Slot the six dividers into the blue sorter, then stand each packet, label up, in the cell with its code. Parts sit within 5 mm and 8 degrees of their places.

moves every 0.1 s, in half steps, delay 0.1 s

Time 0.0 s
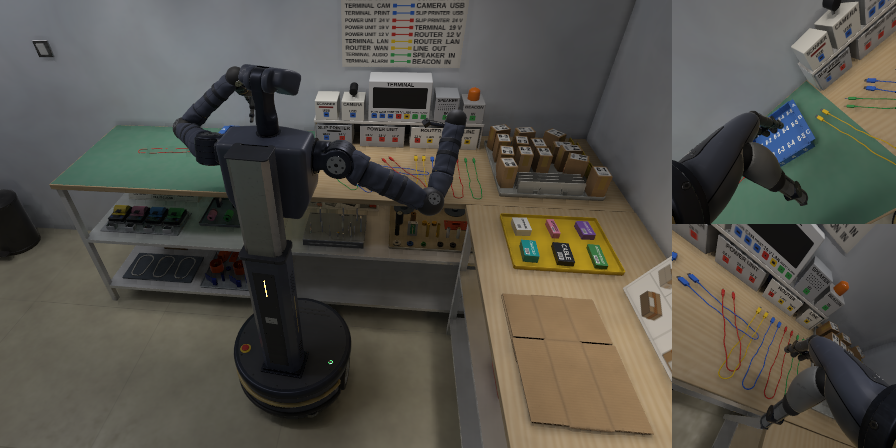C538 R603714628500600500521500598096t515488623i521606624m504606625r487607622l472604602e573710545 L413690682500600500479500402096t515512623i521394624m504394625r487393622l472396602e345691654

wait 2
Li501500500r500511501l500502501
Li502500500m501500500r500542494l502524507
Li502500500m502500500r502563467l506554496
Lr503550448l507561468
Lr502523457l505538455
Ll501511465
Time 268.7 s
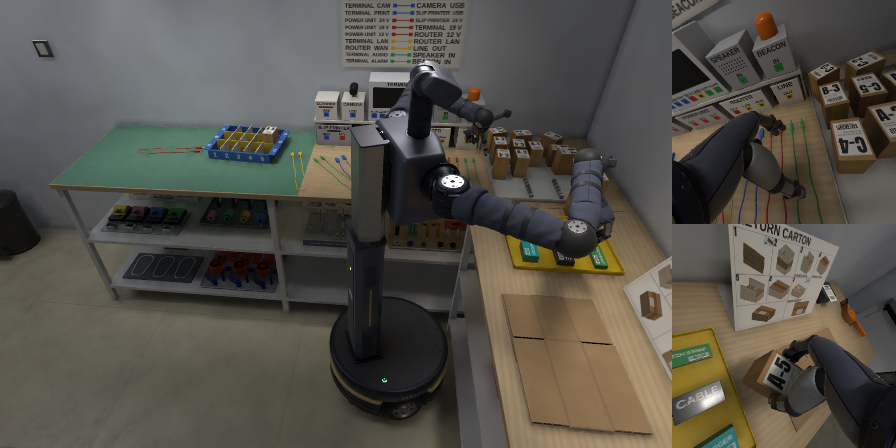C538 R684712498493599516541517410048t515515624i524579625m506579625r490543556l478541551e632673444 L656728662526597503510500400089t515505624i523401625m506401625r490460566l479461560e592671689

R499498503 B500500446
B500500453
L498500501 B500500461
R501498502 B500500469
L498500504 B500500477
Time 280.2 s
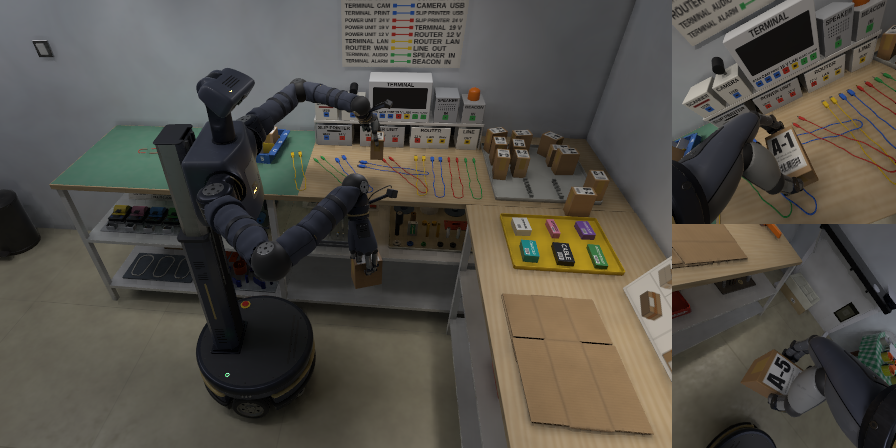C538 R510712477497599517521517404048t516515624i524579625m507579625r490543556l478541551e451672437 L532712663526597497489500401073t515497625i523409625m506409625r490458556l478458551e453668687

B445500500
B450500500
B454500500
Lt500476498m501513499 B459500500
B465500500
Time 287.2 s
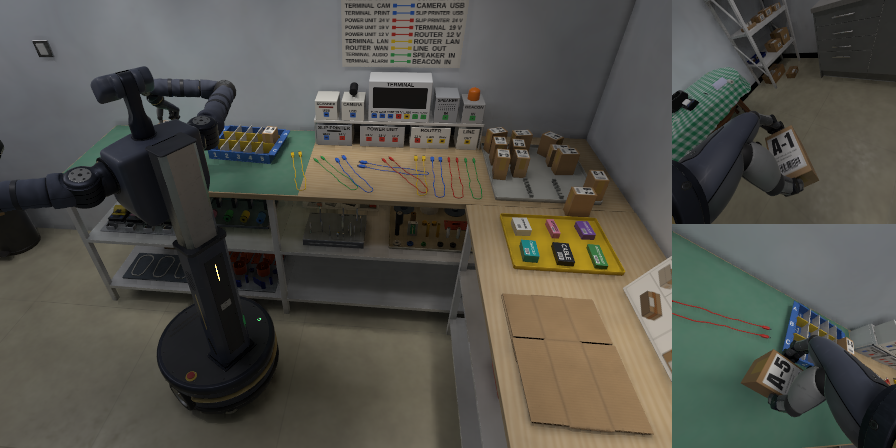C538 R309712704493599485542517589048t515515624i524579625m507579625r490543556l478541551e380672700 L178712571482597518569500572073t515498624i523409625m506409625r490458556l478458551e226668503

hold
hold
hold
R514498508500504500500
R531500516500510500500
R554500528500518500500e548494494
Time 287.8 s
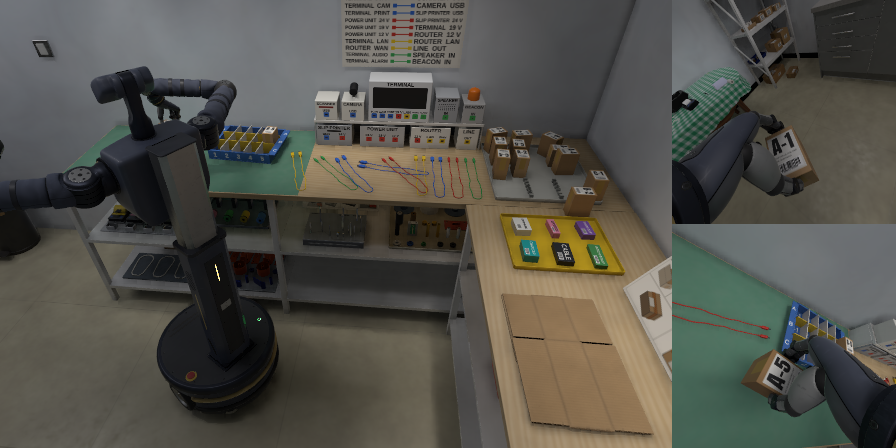C538 R311712706492599485545517588048t515515624i524579625m507579625r490543556l478541551e383673700 L178712571482597518569500572073t515498624i523409625m506409625r490458556l478458551e226668503

R574500537500526500500e564486489
R586498546500530500500e571488485
R592498547501532497500e570498483
R593500549501532497500e567496480
R591500550502532499500e564494478
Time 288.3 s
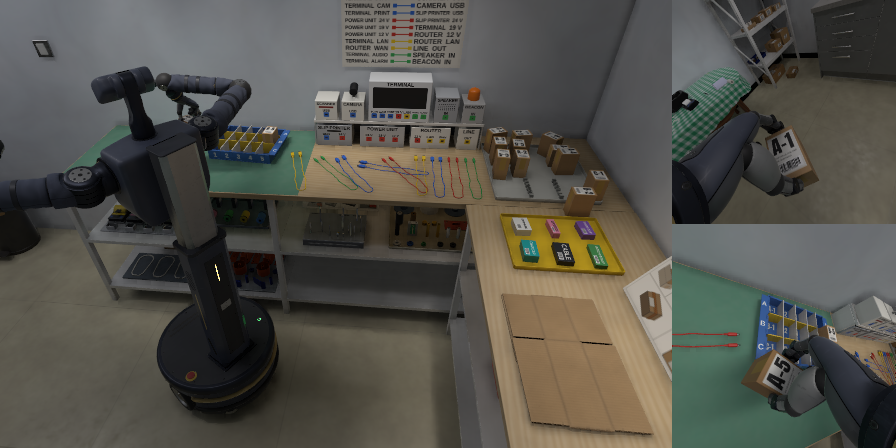C538 R333712718489599488567516572048t515515624i524579625m507579625r490543556l478541551e401670696 L178712571482597518569500572073t515498624i523409625m506409625r490458556l478458551e226668503

R590500548500532500500e563500476
R592500547499532498500e554502477
R592500547501532497500e546500476
R590498548501532497500e546502476
R590498548501530497500e539500476
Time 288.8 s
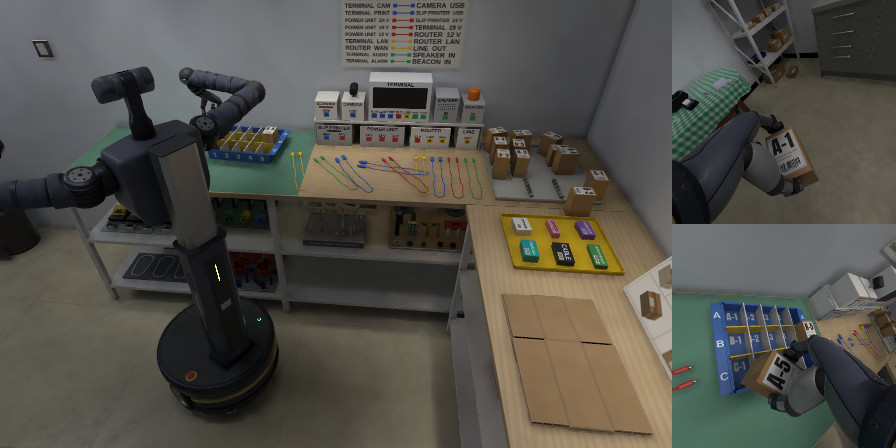C538 R357712731487599491585516550048t515515624i524579625m507579625r490543556l478541551e415671690 L178712571482597518569500572073t515498624i523409625m506409625r490458556l478458551e226668503

R591500550501530497500e531502481
R593500549502532499500e526504482
R590500548502532499500e521504485
R590500551502532499500e513504490
R591500553501532497500
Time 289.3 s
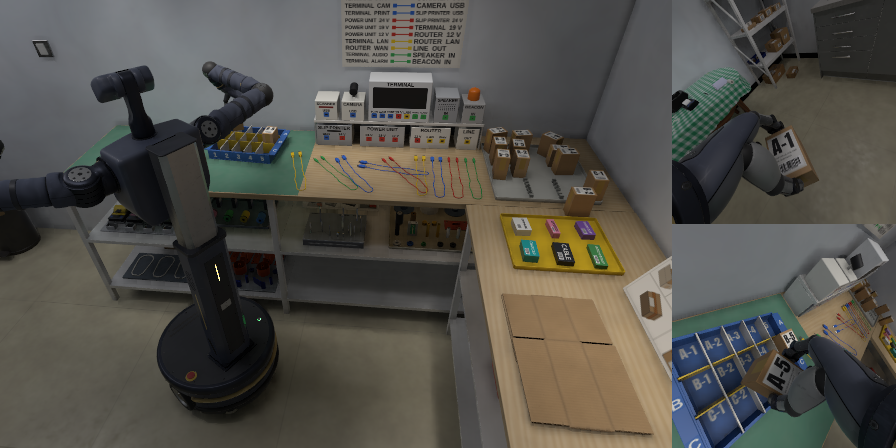C538 R382713744485599495596516523048t515515624i524579625m507579625r490543556l478541551e422672686 L178712571482597518569500572073t515498624i523409625m506409625r490458556l478458551e226668503

R591498550501532497500t503525494m499487496
R591498545501532497500
R591500545501532497500
R590502548501532497500e485490509
R586506546501530497500e478492514
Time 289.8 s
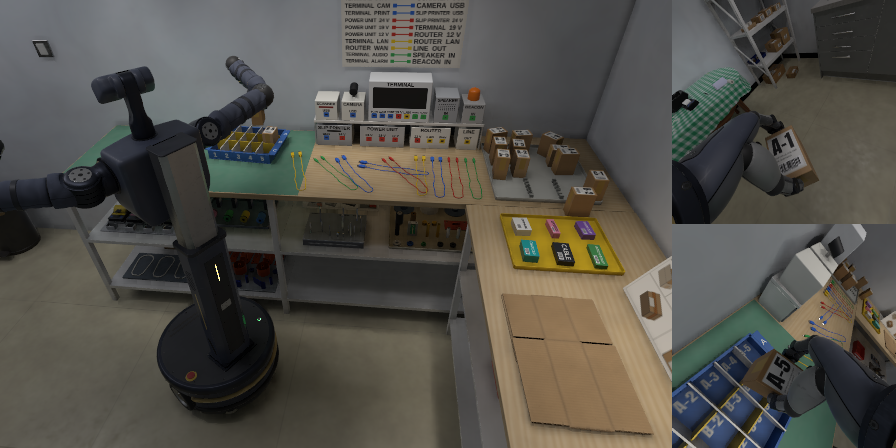C538 R406713757485599499599515494048t517515624i524579625m507578625r490543556l478541551e421672687 L178712571482597518569500572073t515498624i523409625m506409625r490458556l478458551e226668503

R577508542501528497500t501525495e470488516
R559504535502520499500e468486520
R538502524502514499500e471494518
R516500511
hold
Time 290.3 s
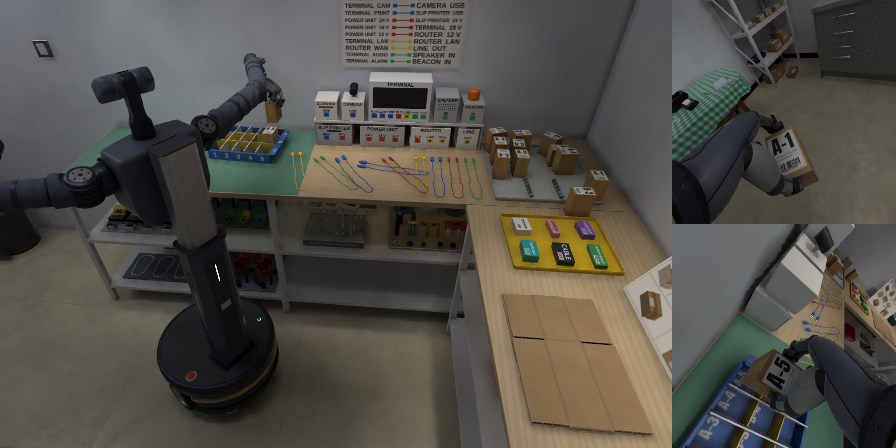C538 R420715765486599501596514477048t517515624i524579625m507578625r490543556l478541551e414670690 L178712571482597518569500572073t515498624i523409625m506409625r490458556l478458551e226668503

L501498497
hold
Rt500525495 L500498500
hold
hold
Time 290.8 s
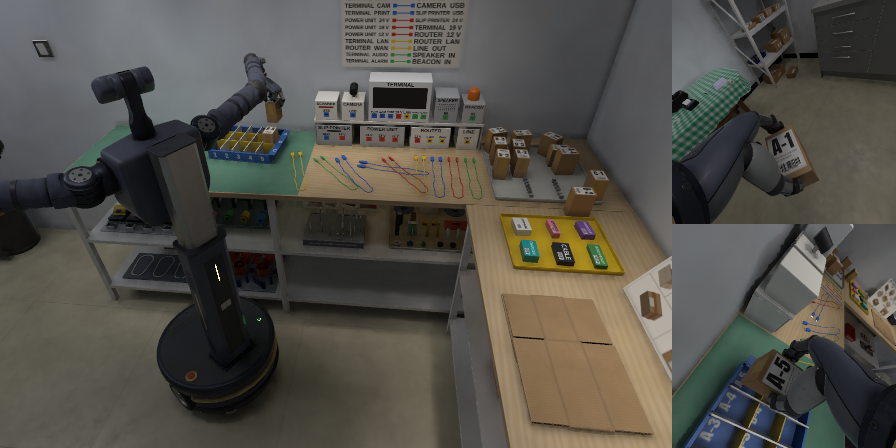C538 R420715765486599501597514478048t516515624i524579625m507578625r490543556l478541551e414670690 L178712571482597518569500572073t515498624i523409625m506409625r490458556l478458551e226668503

hold
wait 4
R500504500
R502512499
R503528501
R503544501502500499500
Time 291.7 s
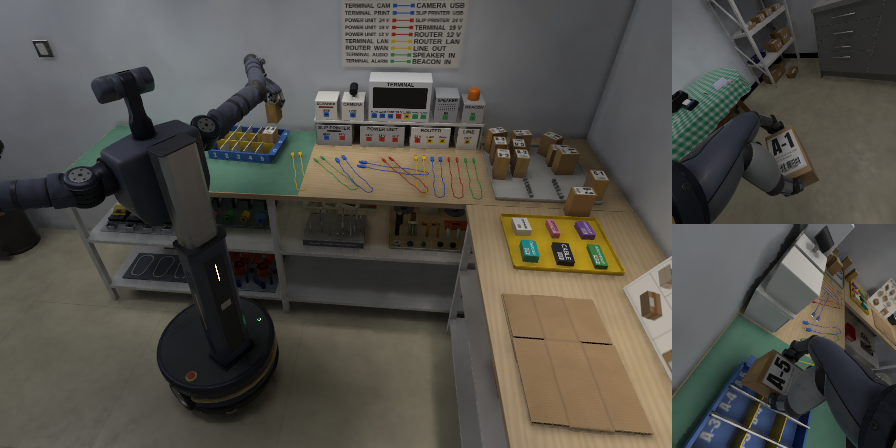C538 R420717765486599501597514478048t515515624i524579625m507578625r490543556l478541551e414671690 L178712571482597518569500572073t515498624i523409625m506409625r490458556l478458551e226668503

R503554501
R503554501
R500544500
R499532498
R496524498
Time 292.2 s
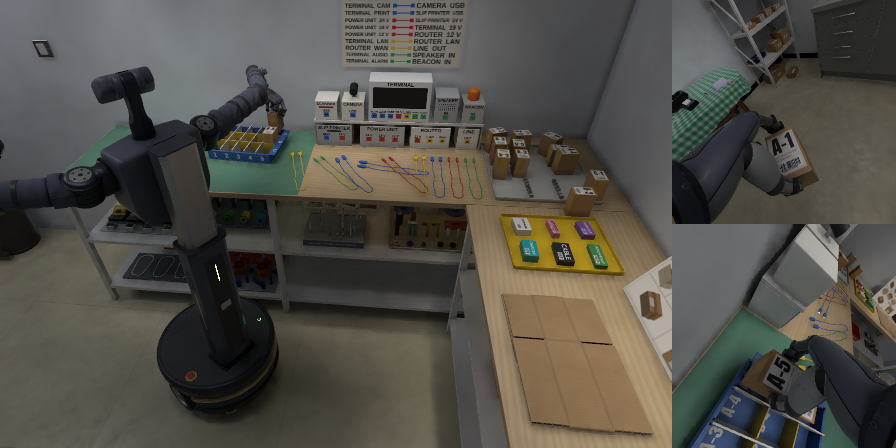C538 R420730766487599502597513478048t515515624i524579625m507578625r490543556l478541551e415674690 L178712571482597518569500572073t515498624i523409625m506409625r490458556l478458551e226668503

R495520496
R496516498
R499514498
R499512498
R499508498
